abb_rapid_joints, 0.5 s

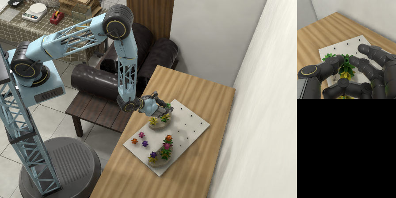R joints 28 55 -9 126 -32 -61 99, 666 -309 1038, 83 -9 -55, -12 -99 -3, 8, tips 0 -17 176, 30 32 178, 0 15 178, -30 -25 119. Torso joints 757. Base. Camera 29 -1176 2470, 32 53 -79, 88 -47 4
MoveAbsJ [28.4,55.2,-9.4,125.9,-31.7,-61.3,99.3], vmax, fine, tool0;
g_MoveTo 8.4;
Set_thumb [0.0,-16.5,176.0];
Set_index [30.3,32.5,178.3];
Set_middle [0.0,15.1,178.1];
Set_ring [-30.3,-25.4,119.3];
Set_torso [757.1];
Set_base [0.0,0.0,0.0];

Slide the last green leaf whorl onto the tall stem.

MoveAbsJ [28.6,56.9,-9.1,125.0,-31.2,-61.9,98.8], vmax, fine, tool0;
g_MoveTo 0.0;
Set_thumb [0.0,-12.0,174.3];
Set_index [30.3,32.6,178.6];
Set_middle [0.0,8.7,176.0];
Set_ring [-30.3,-25.3,119.6];
Set_base [-0.1,0.0,0.0];
